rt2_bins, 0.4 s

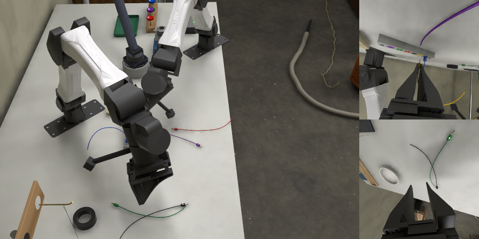R 514 -358 911, 40 -5 -92, -79 49 -37, 34. L 266 -220 846, -23 -78 -58, 96 -30 2, 6. Camera 974 -610 1701, -54 45 -72, 66 76 -2

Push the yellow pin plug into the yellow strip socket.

0 128 128 128 128 128 128 141 127 129 124 130 129 127 255
